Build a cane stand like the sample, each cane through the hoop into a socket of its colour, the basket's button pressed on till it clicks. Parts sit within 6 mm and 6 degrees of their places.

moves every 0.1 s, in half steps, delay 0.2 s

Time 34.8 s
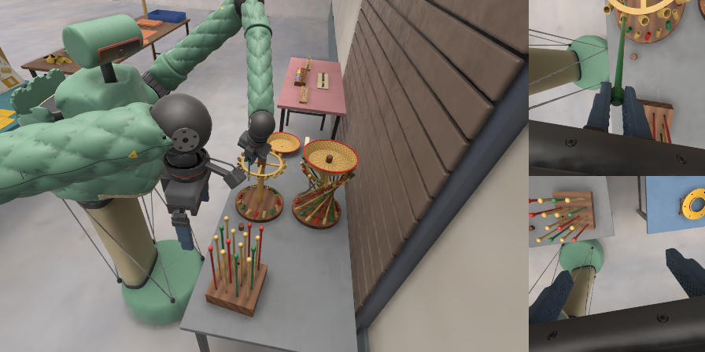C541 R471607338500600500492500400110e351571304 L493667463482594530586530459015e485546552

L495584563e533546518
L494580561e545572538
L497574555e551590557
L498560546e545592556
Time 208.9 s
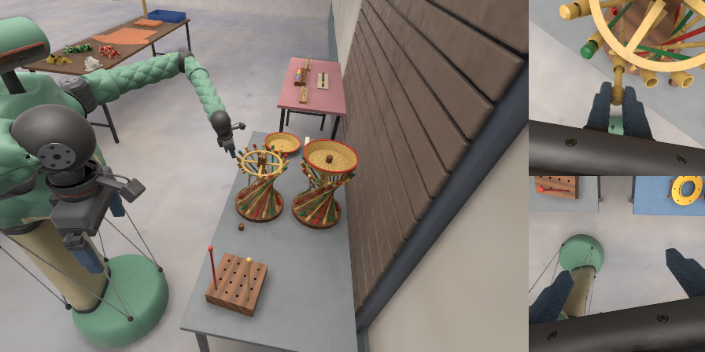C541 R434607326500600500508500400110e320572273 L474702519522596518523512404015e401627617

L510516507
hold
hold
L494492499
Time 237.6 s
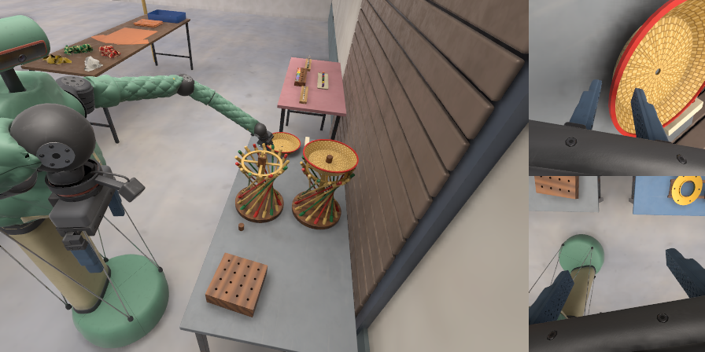C541 R434607326500600500508500400110e320572273 L526773638537585537560447560037e396658618

L505524512
L501508507
hold
hold
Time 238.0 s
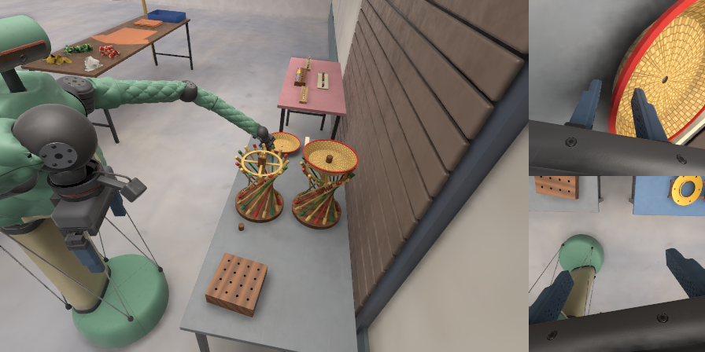C541 R434607326500600500508500400110e320572273 L528780641537585537561448560037e400665613

L497496501500500500463
hold
hold
hold
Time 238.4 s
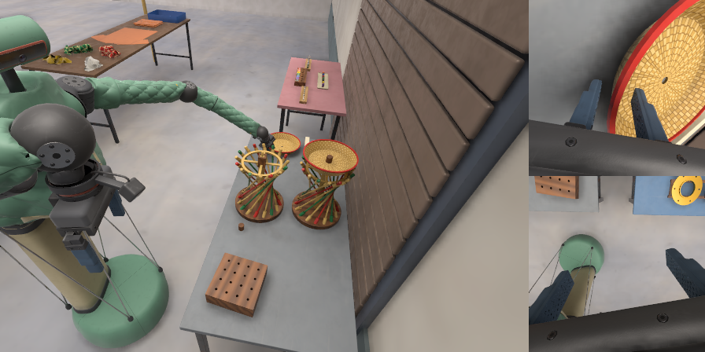C541 R434607326500600500508500400110e320572273 L528780641537585537561448560037e400665612

hold
L496498498
L496494498
L495474497
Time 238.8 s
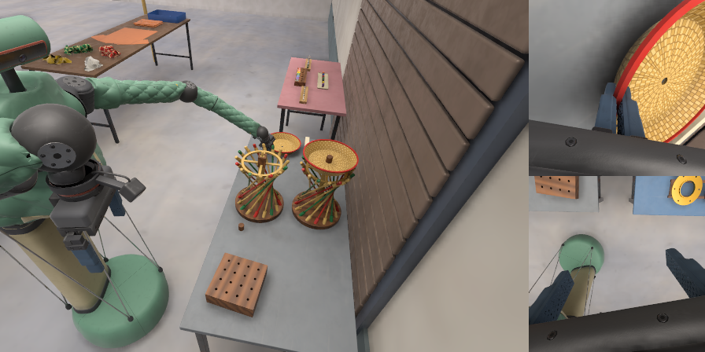C541 R434607326500600500508500400110e320572273 L528780641537585537560448560004e400665613

L488448496500506500500e493466517
L474424488501514498500e469446540
L460408478501522498500
L454400468501528498500
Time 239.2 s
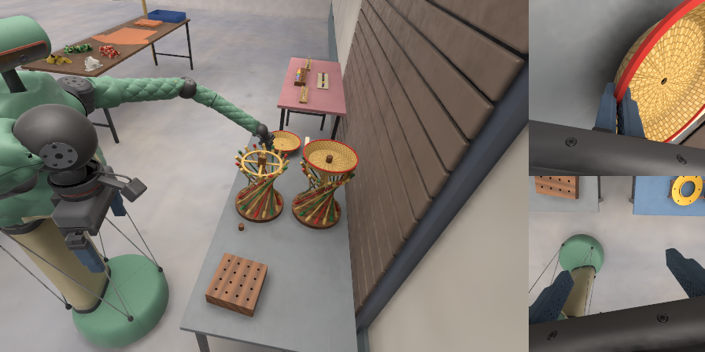C541 R434607327500600500508500400110e320572273 L527773640538585535562448558004e399661615

L457400461501530498500
L463398455500532500500
L468396451500534500500
L470398445500534500500e453452529
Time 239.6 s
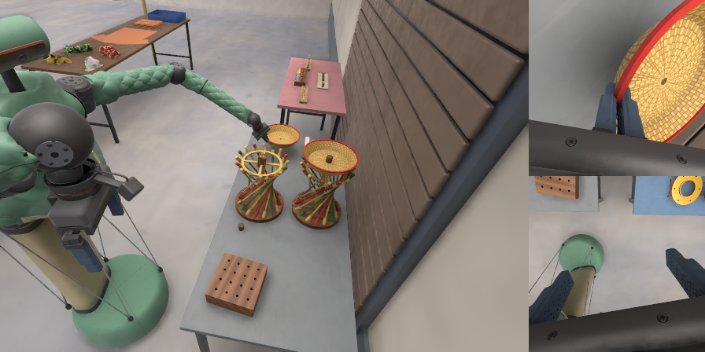C541 R433607327500600500508500400110e320572272 L518753633545585527573447544004e384647629

L472398442500534500500
L474396438499536497500
L477398437499536497500
L479398434501536498500
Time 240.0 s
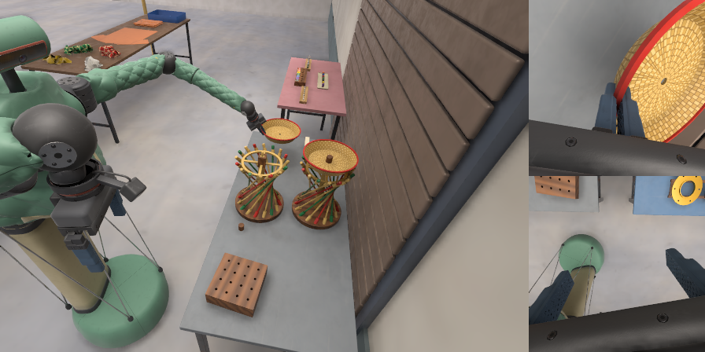C541 R434607327500600500508500400110e320572273 L512732621550585515582448524004e371637637

Re513490505 L484398430500536500500e483470507
L486404429498536499500e492470502
L486402424499538497500
L486408422501538498500
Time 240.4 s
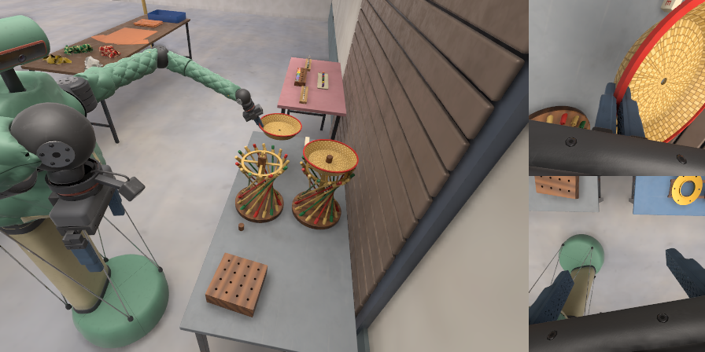C541 R434607327500600500508500400110e320572273 L507711607552585501585448501004e362631641

L488406416501538498500
L489414415498538499500
L489416407498538499500
L489426403499538497500e526478489
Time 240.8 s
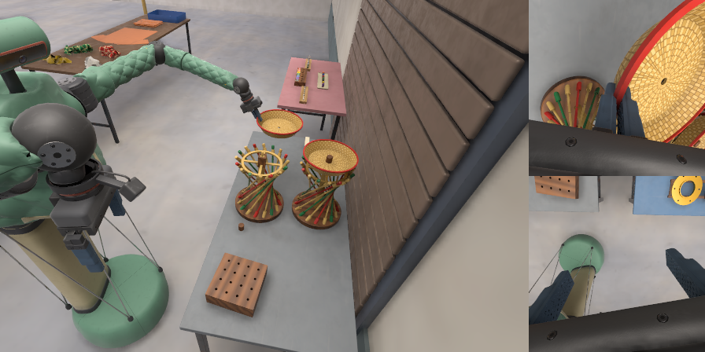C541 R434607327500600500508500400110e320572273 L505693590550585486582448477004e360626642

L487432398499540497500e535480485
L482444395498540499500e539482482
L478464395498538499500
L474480397498536499500
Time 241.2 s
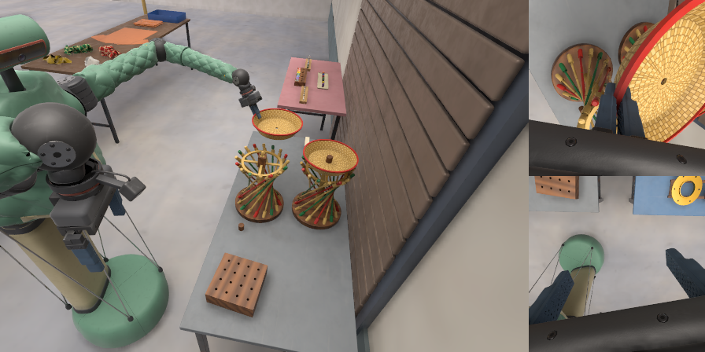C541 R434607327500600500508500400110e320572273 L502678569544585472572448454004e363621640

L473502408498534499500
L473522424498530499500
L472538442498524499500e530512487
L478536461498516499500
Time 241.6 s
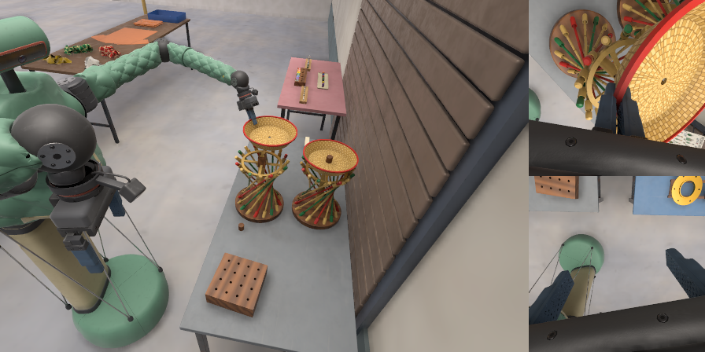C541 R434607326500600500508500400110e320572273 L496677548535585461557448437004e370621637

L483528473498512499500
L489514487
hold
L496496503499500497500
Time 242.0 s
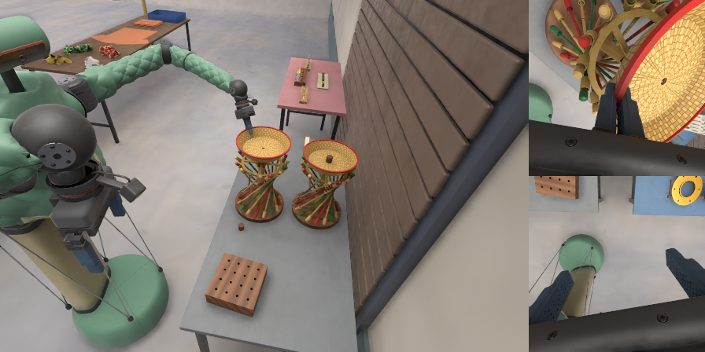C541 R434607326500600500508500400110e320572273 L493685540530585457550448431004e373623636

hold
hold
hold
hold
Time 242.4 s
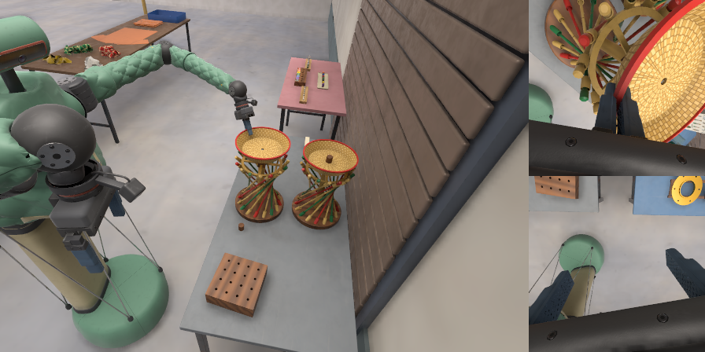C541 R434607326500600500508500400110e320572273 L492685540531585457549447430004e373623636

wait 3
L497504505496500500500
L499510506494500503500
L499514506495500502500
L499514502
L497518501
